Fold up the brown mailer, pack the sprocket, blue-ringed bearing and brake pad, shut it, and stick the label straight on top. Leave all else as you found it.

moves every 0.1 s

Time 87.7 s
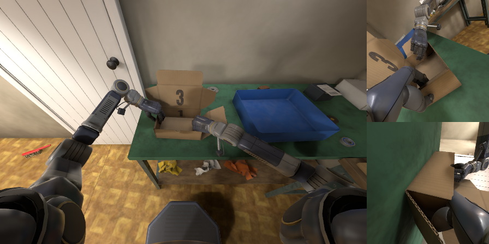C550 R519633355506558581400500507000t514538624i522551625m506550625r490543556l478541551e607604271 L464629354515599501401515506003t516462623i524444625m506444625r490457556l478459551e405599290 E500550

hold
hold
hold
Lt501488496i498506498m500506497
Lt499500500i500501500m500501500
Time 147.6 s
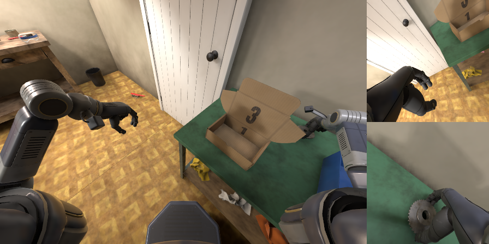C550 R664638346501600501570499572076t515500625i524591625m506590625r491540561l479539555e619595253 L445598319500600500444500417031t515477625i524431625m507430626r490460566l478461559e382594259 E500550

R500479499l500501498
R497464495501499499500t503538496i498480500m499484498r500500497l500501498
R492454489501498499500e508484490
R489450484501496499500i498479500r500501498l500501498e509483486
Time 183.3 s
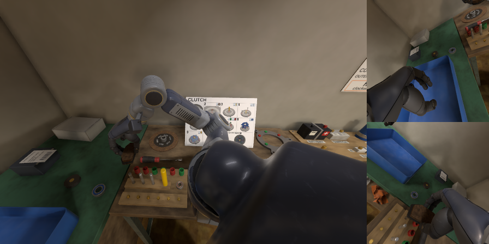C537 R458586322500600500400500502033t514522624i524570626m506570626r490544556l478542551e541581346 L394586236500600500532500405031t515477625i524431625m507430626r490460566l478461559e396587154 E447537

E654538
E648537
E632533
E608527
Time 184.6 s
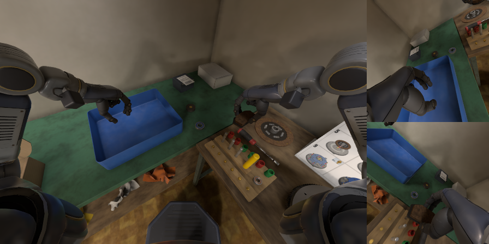C550 R551581319500600500441500581033t514522624i524570626m506570626r490544556l478542551e621576268 L444581318500600500444500417031t515477625i524430625m507430626r490460566l478461559e380581266 E500550

L519508508500504500500t500513500i500486501m499486500
L534514515500507500500t500518500i500482500m500482500
L546520521500510500500
L553523524500511500500e525503536
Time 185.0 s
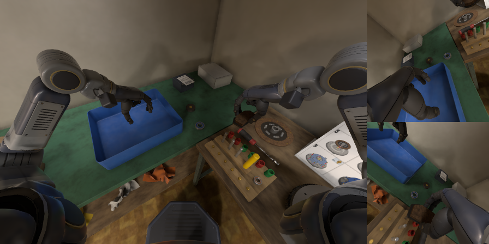C550 R551581319500600500441500581033t514522624i524570626m506570626r490544556l478542551e621576268 L460588326500600499434499425067t515494625i524412625m506412626r490460566l478461559e386583277 E500550

L556524525501512500500e529502536
L557524525501512500500e533503536
L558524525501512500500e536504534
L558523525501513499500e541503532
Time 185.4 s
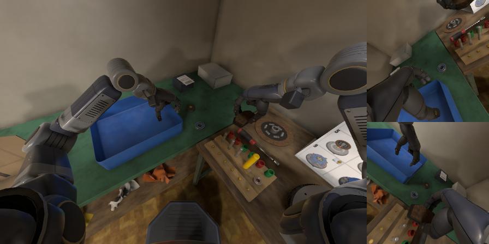C550 R551581319500600500441500581033t514522624i524570626m506570626r490544556l478542551e621576267 L485599338499600499421499438069t515496625i524411625m507411626r490460566l478461559e400583293 E500550

L558522525501514499500e543503529
L558521525501515499500e545501526
L556522524501515499500
L549528520501515500500
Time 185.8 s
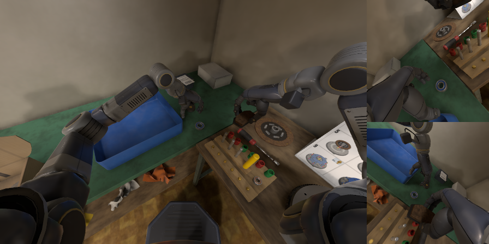C550 R551581319500600500441500581033t514522624i524570626m506570626r490544556l478542551e620576267 L510609349499600499410499457069t515496625i524411625m507411626r490460566l478461559e419584304 E500550

L540532515501514500500
L526529509501511499500
Rt505535488i497480493m500482492 L513522504501507499500
L504511501501503499500
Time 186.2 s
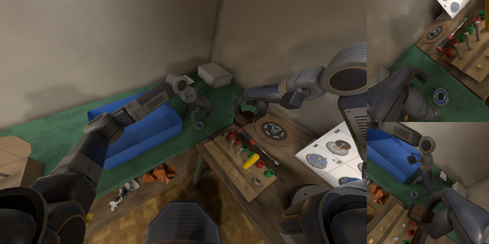C550 R551581319500600500441500581033t514522625i523569625m506570626r490544556l478542551e620576267 L520621353499600499404499471069t515496625i524411625m507411626r490460566l478461559e431588307 E500550

hold
hold
hold
hold
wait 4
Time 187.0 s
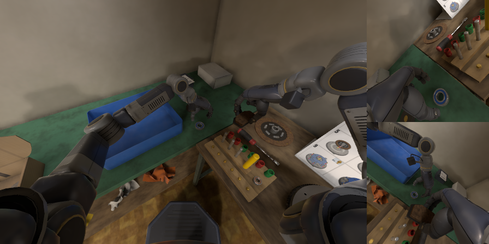C550 R551581319500600500441500581033t515522625i523569625m506570625r490544556l478542551e620576267 L520621353500600500404500471069t515496625i524411625m507411626r490460566l478461559e431588307 E500550

L499506499
L499514499
L500523499e500509496
L500530499e500512495
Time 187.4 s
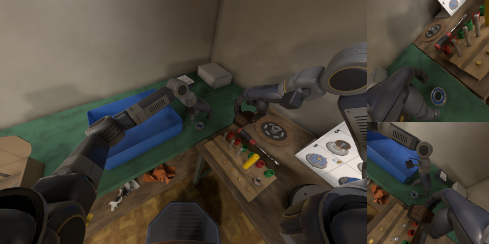C550 R551581319500600500441500581033t515522625i523569625m506570625r490544556l478542551e620576267 L520627353500600500404499471069t515496625i524411625m507411626r490460566l478461559e431591306 E500550

L500528499e501513495
L500523498e501511495
L499514499
L499508499
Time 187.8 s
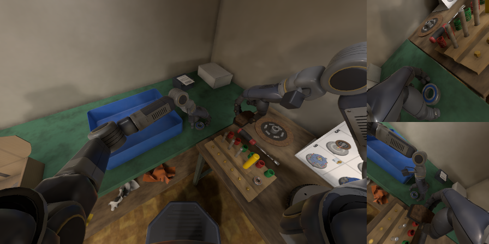C550 R551581319500600500441500581033t515522625i523569625m506570625r490544556l478542551e620576267 L521637353500600500404500471069t515496625i524411625m507411626r490460566l478461559e432595304 E500550

Rt504535488i498481494
hold
hold
Lt500493500i500509500m500508500
Lt500490500i500512500m500512500
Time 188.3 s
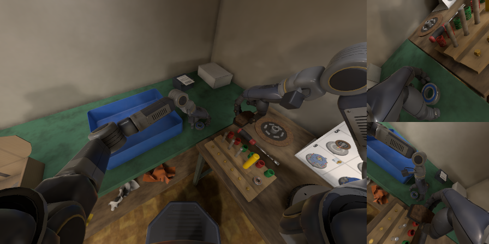C550 R551581319500600500441500581033t514522625i523569625m506570625r490544556l478542551e620576267 L521638353500600500404500471066t515494625i524414625m507412625r490460566l478461559e432596304 E500550

Lt500490500i500512500m500512500
Lt500490500i500512500m500512500
Lt500490500i500499500m500511500
Lt500501500i500501500m500501500
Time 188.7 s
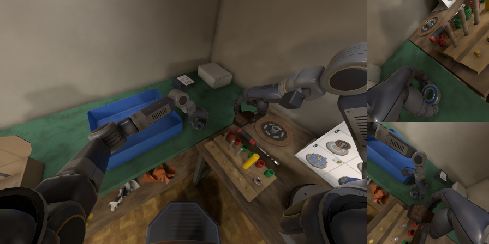C550 R551581319500600500441500581033t514522625i523569625m506570625r490544556l478542551e621576267 L521638353500600500404500471046t515487625i524425626m507426626r490460566l478461559e432596304 E500550

Lt501488498i499507499m500505498r500499499l500500499
Lt502474494i498514497m499511496r500500497l501500497
Lt503464490i498517495m499516494
Lt502466491i498517496r500500497l501499497
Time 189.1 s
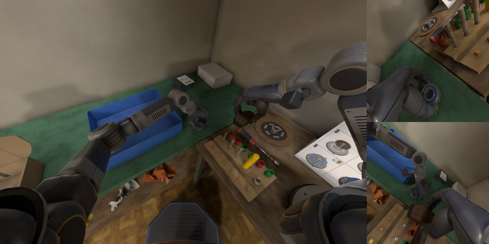C550 R551581319500600500441500581033t514522625i523569625m506570625r490544556l478542551e620576267 L521638353500600500404500471044t516485624i524426625m506426625r490460564l479461557e432596304 E500550

L499499499t502464490i498521495m500519494r500500497
L499496499r500500497l500499498
L499489499r500500497l500500498
L499478499
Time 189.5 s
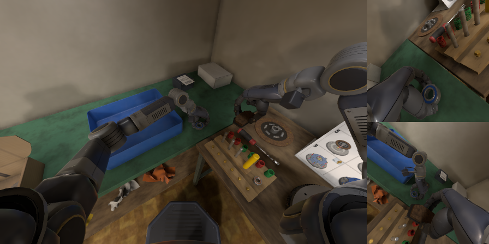C550 R551581319500600500441500581033t514522625i523569625m506570625r490544556l478542551e620576267 L521636353500600500404500471043t515485625i524427625m506427625r490460560l479460554e432595304 E500550

L499468501500495500500t503463489r500499497l500499498
L499461506500489500500
L496459508500484500500e497478508
L491461508500479500500r499499499l500499499e493478506
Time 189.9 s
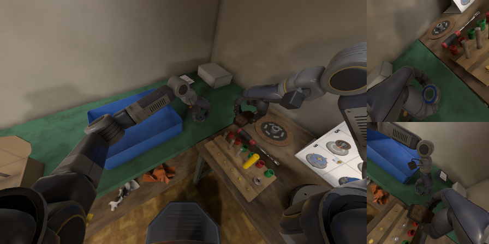C550 R551581319500600500441500581033t514522625i523569625m506570625r490544556l478542551e620576267 L520621355500600500410499457043t515485625i524427625m507427625r490459557l479459552e431587307 E500550

L480466502501478500500e484485501
L465471492500481500500e471491495
L453476482500484500500r500499499e460496488
L446480476500486500500e456500482
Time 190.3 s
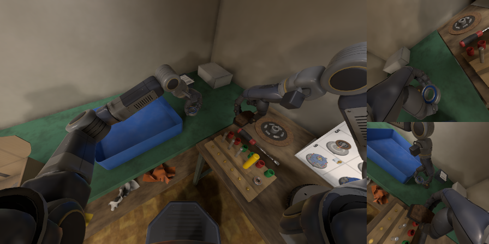C550 R551581319500600500441500581033t514522625i523569625m506570625r490544556l478542551e620576267 L506608353500600500426500433043t515485624i524427625m507427625r490458557l478458551e419583305 E500550

Rt503535488 L443483473499489500500e455503477
L443486471499491500500e457505473
L443489469499493500500e459507468
L443492468499495500500e460509462
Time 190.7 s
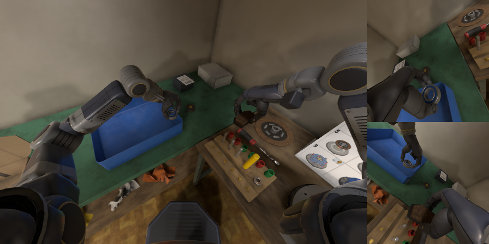C550 R551581319500600500441500581033t514522625i523569625m506570625r490544556l478542551e621576267 L482602341500600500437501422043t515485624i524427625m507427625r490458556l478458551e400585292 E500550

L443493468499496500500e462510457
L443494467499497501500e465510453
L444495468500497501500e471512450
L447495469500497500500e477513448
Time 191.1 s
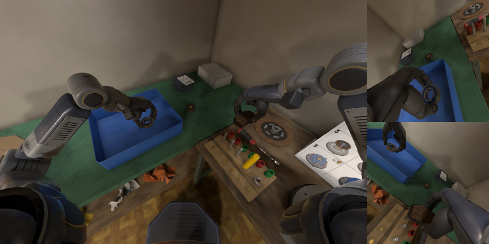C550 R551581319500600500441500581033t514522625i523569625m506570625r490544556l478542551e621576267 L458599327500600501442501418043t515485624i524427625m507427625r490458556l478458551e386590271 E500550

L456495474499498500500
L469496481
L483498489499500500500t504464489r500499499
L493499496
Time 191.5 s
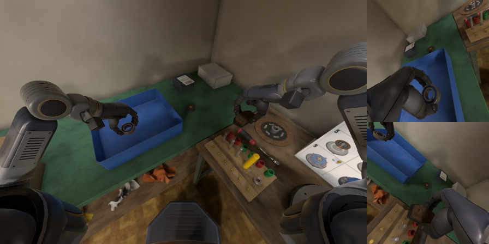C550 R551581319500600500441500581033t514522625i523569625m506570625r490544556l478542551e621576268 L444598318500600500444500417043t515485624i524427625m507427625r490458556l478458551e382594257 E500550

hold
hold
hold
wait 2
L500500499
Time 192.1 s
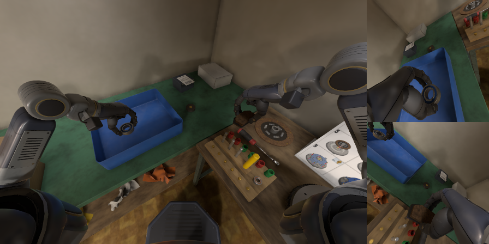C550 R551581319500600500441500581033t514522625i523569625m506570625r490544556l478542551e621576268 L443598318500600500444500417043t515485624i524427625m507427625r490457556l478458551e381594257 E500550

hold
hold
hold
B500502501
B498507504
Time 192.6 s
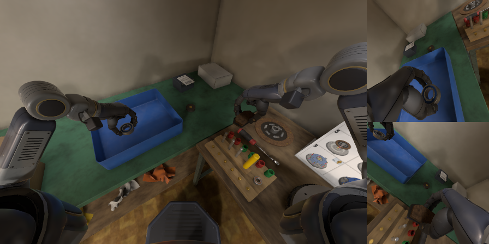C550 R551581319500600500441500581033t514522625i523569625m506570625r490544556l478542551e621576267 L443598318500600500444500417043t515485624i524427625m507427625r490457556l478458551e381594257 E500550

B496514508
L498499498 B494522512
B492530516
B489537520
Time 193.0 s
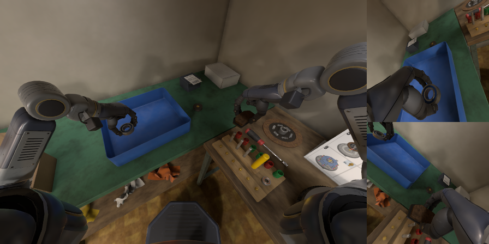C550 R551581319500600500441500581033t514522625i523569625m506570625r490544556l478542551e620576267 L443598318500600500444500417043t515485624i524427625m507427625r490457556l478458551e380594256 E500550

B487543524
B486549527
B485554530
B483558532
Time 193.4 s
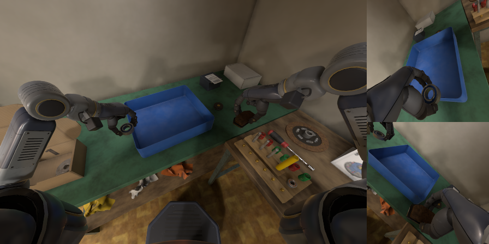C550 R551581319500600500441500581033t514522625i523569625m506570625r490544556l478542551e620576267 L443598318500600500444500417043t515485624i524427625m507427625r490457556l478458551e381594256 E500550

B482561534
B481564536
L499499498 B480566537
B480567538
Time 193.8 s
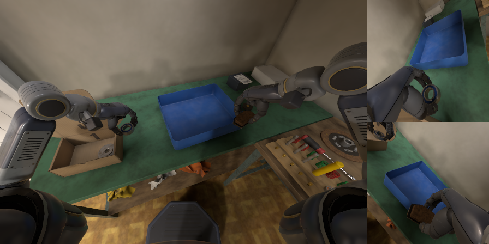C550 R551581319500600500441500581033t514522625i523569625m506570625r490544556l478542551e621576267 L443598318500600500444500417043t515485624i524427625m507427625r490457556l478458551e381594256 E500550

Rt505534489m499481492 B480567538
B480567537
B480565536
Rt504535488m500482492 B481562535
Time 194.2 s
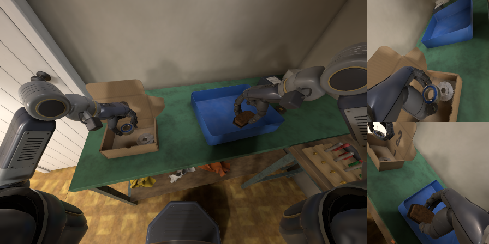C550 R551581319500600500441500581033t515522625i523569625m505570625r490544556l478542551e621576267 L444598318500600500444500417043t515485624i524427625m507427625r490457556l478458551e382594256 E500550

B483559533
B484556531
B485551528
B487545525
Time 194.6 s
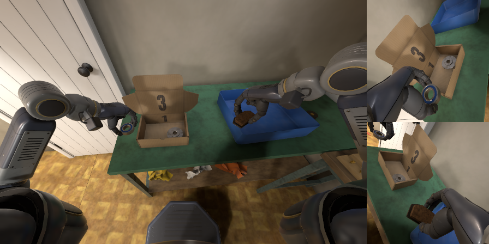C550 R551581319500600500441500581033t515522625i523569625m506570625r490544556l478542551e621576267 L444598318500600500444500417043t515485624i524427625m507427625r490457556l478458551e382594256 E500550

B489539522
B491533519
B493526515
Lt505463490 B495518510
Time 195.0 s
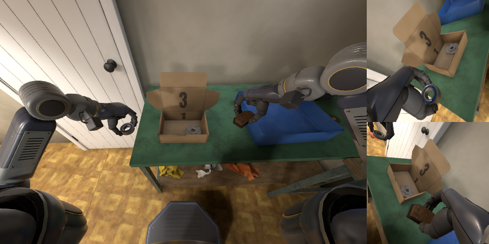C550 R551581320500600500441500581033t515522625i523569625m506570625r490544556l478542551e622576268 L444598318500600500444500417043t515485624i524427625m507427625r490457556l478458551e382594257 E500550

B497510506
hold
hold
hold
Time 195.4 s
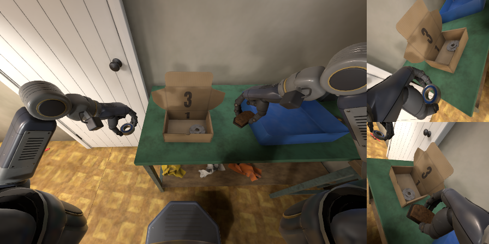C550 R551581320500600500441500581033t515522625i523569625m506570625r490544556l478542551e621576267 L444598318500600500444500417043t517485624i524427625m506427625r490457556l478458551e382594257 E500550

hold
Lt502463490
hold
hold
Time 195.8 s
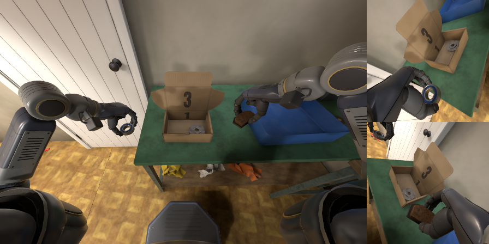C550 R551581319500600500441500581033t515522625i523569625m506570625r490544556l478542551e621576268 L443598318500600500444500417043t516485624i524427625m506427625r490457556l478458551e382594257 E500550

hold
R493502502500501500500t503535488i499482494
R483507506500503500500
R470513512500505500500
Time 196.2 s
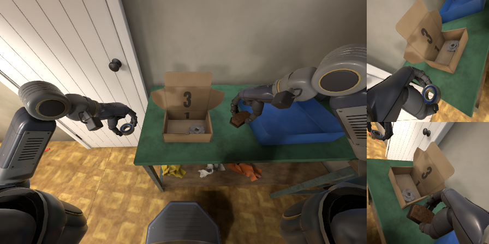C550 R548582321500600500443500582033t514522625i524569625m506570625r490544556l478542551e619575270 L443598318500600500444500417043t516486624i524427625m506427625r490457556l478458551e381594257 E500550

R460519517500506500500
R453522519501507500500
R451523520501508500500e473492542
R450523521501508500500e469492542
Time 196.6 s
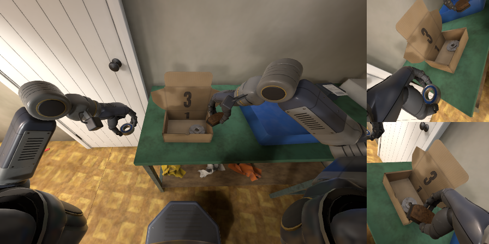C550 R528592329500600500451500587033t514522625i524569625m506570625r490544556l478542551e610573287 L443598318500600500444500417043t516486624i524427625m506427625r490457556l478458551e381594257 E500550

R450522521501508500500e461495542
R450523521500508500500e458499539 Lt501463489
R451523521500508500500e454502535
R453522520501508500500e455504529
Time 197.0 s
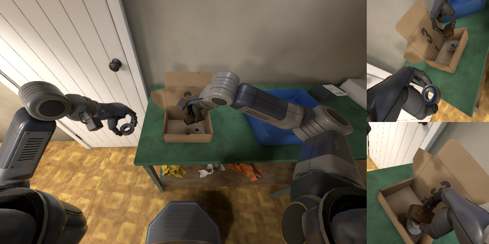C550 R507603338501600499462501593033t514522625i524569625m506570625r490544556l478542551e592572303 L443598318500600500444500417043t515485624i524427625m506427625r490457556l478458551e382594256 E500550

R456520518501507501500e457503523
R467515513501506501500
R480510508
R491504504501502500500
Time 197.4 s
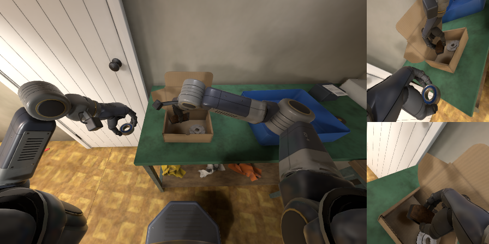C550 R492610344500600500470500595033t514522625i524569625m506570625r490544556l478542551e577573310 L444598318500600500444500417043t514485624i524427625m506427625r490457556l478458551e382594256 E500550

Lt504463490i498519495m499518493
hold
hold
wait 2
R502499499
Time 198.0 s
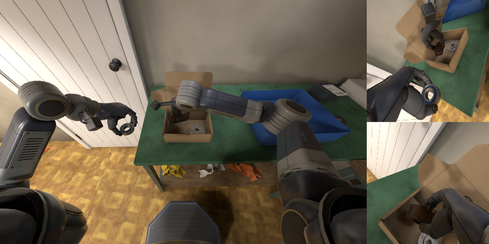C550 R491610345500600500471500596033t514522625i524569625m506570625r490544556l478542551e576573310 L444598318500600500444500417043t515485624i524427625m506427625r490457556l478458551e382594256 E500550

hold
R502498499
hold
hold
Rt505535488
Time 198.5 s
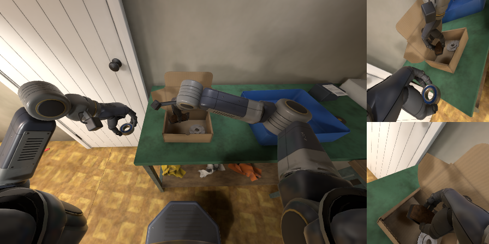C550 R491610345500600500471500596033t514522625i524569625m506570625r490544556l478542551e577573310 L444598318500600500444500417043t515485624i524427625m506427625r490457556l478458551e382594256 E500550

R501501500
R501503504
R501509508
R500517511
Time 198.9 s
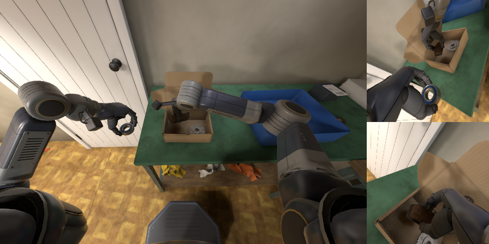C550 R491613347500600500470500596033t514521625i524569625m506570625r490544556l478542551e576575310 L444598318500600500444500417043t515485624i524427625m506427625r490457556l478458551e382594256 E500550

R500525510e499512498
R501532505e502515496
R502533502e502517495
R501532500e501517495
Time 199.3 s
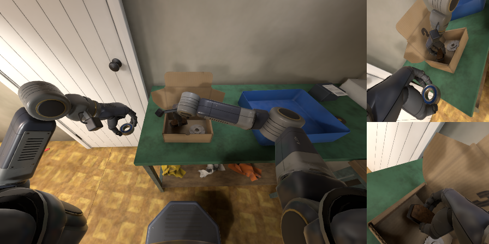C550 R491626350501600500470500596033t514521625i524569625m506570625r490544556l478542551e577581309 L444598318500600500444500417043t515485624i524427625m506427625r490457556l478458551e382594256 E500550

R500527499e500514496
R501520499e500510497 Lt505463490i497520495
R501512499e500506498
R501507499
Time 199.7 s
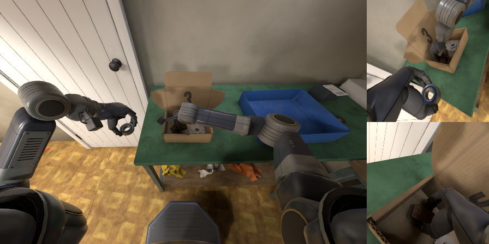C550 R491636350501600500470500596033t514521625i524569625m506570625r490544556l478542551e577586307 L444598318500600500444500417043t516486624i524427625m506428625r490457556l478458551e382594256 E500550

R501503498
R501502498
R501502499499500500500
hold
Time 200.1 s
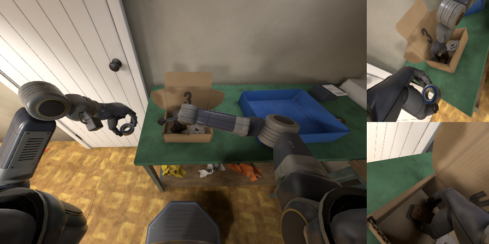C550 R491636351500600501470499596033t514521625i524568625m506570625r490544556l478542551e577586307 L443598318500600500444500417043t516486624i524427626m506428625r490457556l478458551e382594257 E500550

hold
R501503498t502518496i499491498m500490497
Rt500501500i500499500m500499500 Lt502463490
Rt500499500i500502500m500502500
Rt500498500i500503500m500503500
Rt500497500i500504500m500505501
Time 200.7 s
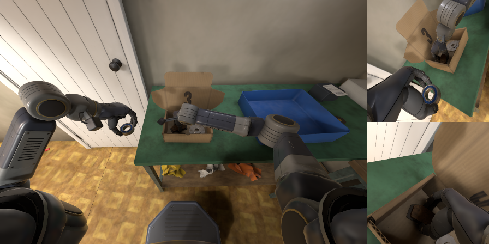C550 R491637350500600501470499596038t514519625i524571625m506572625r490544556l478542551e577586307 L444598318500600500444500417043t516486624i524427626m506428625r490457556l478458551e382594257 E500550

Rt501493499i500508500m500508500r500499502l500499501
Rt501491499i500512500m500512500r500498506l501497503
Ri500508500m500507500r500499504l501498506
Rt500497500i500506500m500504500r500497504l500500504
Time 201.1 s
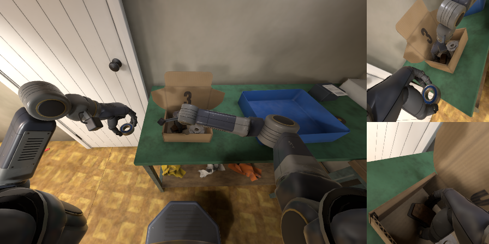C550 R491637350500600500470500596057t515510624i524581625m506582625r490542560l479540554e576587307 L443598318500600500444500417043t516486624i524427626m506428625r490457556l478458551e382594257 E500550

Rt500501500r500498504l500499503
R501498500t500503500r500499505l500500502
R501494499
R500484499i500499500m500499500l500500502 Lt501463490
